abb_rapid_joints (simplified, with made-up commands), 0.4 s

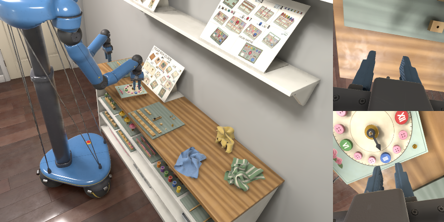R joints -30 18 88 -1 -106 -54, 479 16 887, 1 -1 -100, 99 -10 1, 24. L joints 45 1 113 1 -110 -31, 336 472 904, 6 4 -100, 25 -97 -3, 44. Torso joints 730. Base. Camera 117 -1449 1862, 31 73 -61, 94 -32 10
T_ROB_R: MoveAbsJ [-30.4,17.6,88.2,-0.5,-105.7,-53.9], v10, fine, tool0;
T_ROB_R: g_MoveTo 23.9;
T_ROB_L: MoveAbsJ [45.5,0.7,113.3,0.8,-109.9,-30.6], v10, fine, tool0;
T_ROB_L: g_MoveTo 44.4;
Set_torso [729.6];
Set_base [0.0,0.0,0.0];

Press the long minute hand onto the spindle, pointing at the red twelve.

T_ROB_R: MoveAbsJ [-19.2,14.1,93.2,-0.3,-107.2,-47.1], v300, fine, tool0;
T_ROB_L: MoveAbsJ [45.4,0.7,113.3,0.7,-109.9,-30.5], v10, fine, tool0;
Set_base [0.2,0.0,0.0];
